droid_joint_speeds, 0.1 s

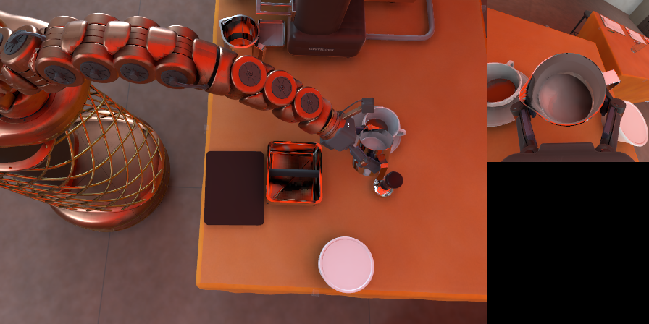R joints 19 22 -10 12 112 -5 -125, 942 -156 162, 84 -30 -44, -10 -90 43, 76. Torso joints 592. Camera 649 -430 1024, -1 27 -96, 100 4 0

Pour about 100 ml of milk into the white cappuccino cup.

[-0.33, 0.23, 0.15, -0.23, -0.34, -0.15, -0.37, 0.31, -0.008]
